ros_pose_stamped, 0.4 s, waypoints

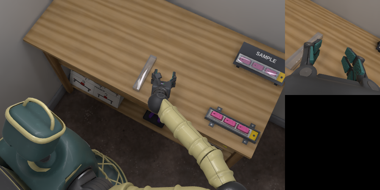R 666 -58 108, 69 43 -59, 53 -85 0, 72. Camera 123 -471 1567, 26 27 -93, 67 -74 -3
pose: {position: {x: 0.6662, y: -0.0579, z: 0.1079}, orientation: {x: -0.856, y: -0.246, z: -0.438, w: 0.125}}
gripper: {position: 0.0716}

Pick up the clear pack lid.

pose: {position: {x: 0.5888, y: 0.0393, z: 0.1022}, orientation: {x: -0.878, y: -0.127, z: -0.457, w: 0.064}}
